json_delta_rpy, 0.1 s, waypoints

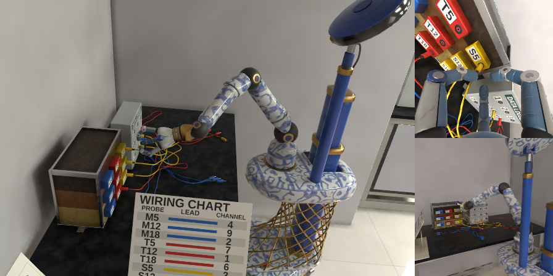R 737 140 213, 93 -15 -33, 3 -88 48, 25, tips 0 -20 132, 17 10 133, -18 10 133. Base. Camera 710 1411 990, -17 -85 -50, -99 15 7

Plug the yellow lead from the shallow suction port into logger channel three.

{"arm": {"position": {"x": -72.9, "y": -56.0, "z": -12.9}, "rotation": {"roll": 2.0, "pitch": 14.7, "yaw": 21.6}, "thumb": {"thumb_x": 0.0, "thumb_y": 0.0, "thumb_z": -0.1}, "index": {"index_x": -0.3, "index_y": -0.5, "index_z": -0.6}, "middle": {"middle_x": -0.1, "middle_y": 0.1, "middle_z": -0.1}}, "base": {"forward": -0.3, "left": 0.0, "turn_left": 0.0}}
